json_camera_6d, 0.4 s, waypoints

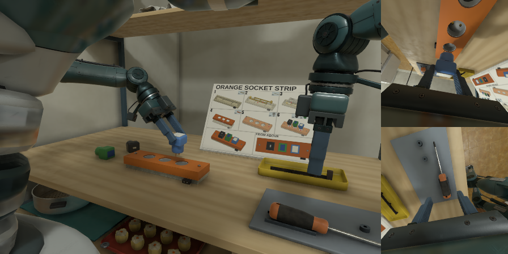R 223 60 409, -7 97 23, -48 17 -86, 60. L -40 25 666, 59 80 -12, 46 -21 86, 45. Base. Camera 281, 1 -98 -20
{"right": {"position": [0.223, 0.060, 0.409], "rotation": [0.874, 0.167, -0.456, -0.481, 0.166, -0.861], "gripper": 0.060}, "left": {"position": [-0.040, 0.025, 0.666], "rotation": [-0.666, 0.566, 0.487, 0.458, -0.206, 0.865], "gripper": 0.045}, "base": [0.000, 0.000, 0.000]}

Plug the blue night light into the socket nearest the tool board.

{"right": {"position": [0.223, 0.060, 0.409], "rotation": [0.874, 0.168, -0.457, -0.482, 0.164, -0.861], "gripper": 0.061}, "left": {"position": [-0.029, 0.039, 0.667], "rotation": [-0.643, 0.616, 0.454, 0.448, -0.178, 0.876], "gripper": 0.035}, "base": [0.000, 0.000, 0.000]}
